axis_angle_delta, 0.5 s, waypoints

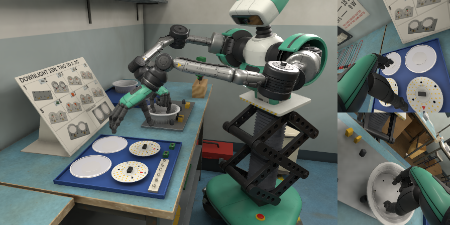R 533 -89 832, 5 7 -100, -81 59 0, 28, tips 15 18 124, 15 79 126, 6 44 75, -10 40 66, -21 39 59. L 727 173 900, -1 0 -100, -99 13 1, 96, tips 15 12 123, 21 -106 124, 4 -106 125, -13 -107 122, -28 -104 102. Base. Camera 906 897 1229, -36 -86 -36, -92 38 0

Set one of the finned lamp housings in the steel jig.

right position: -0.3 0.2 0.3; gripper: 4.4; thumb: 0.0 -1.2 0.0; index: 0.0 0.8 -0.1; middle: 0.0 0.0 0.0; ring: 0.0 0.0 0.1; little: 0.0 0.0 0.1
left position: 0.0 0.0 0.0
base: 0.0 0.0 0.0
